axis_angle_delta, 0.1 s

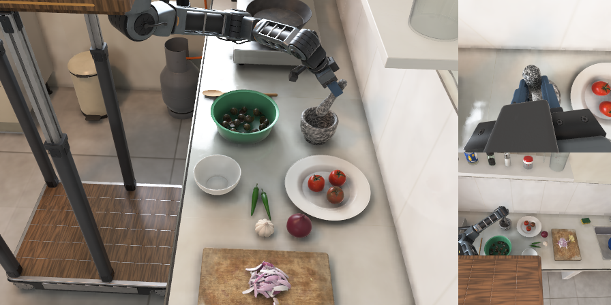R 942 -17 216, 58 14 -80, 23 -97 0, 27. Camera 635 -1169 1091, -2 69 -72, 100 5 1

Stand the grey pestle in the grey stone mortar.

position: 0.0 0.1 0.1; rotation: -0.11 -0.34 -0.94 0.4; gripper: 2.1
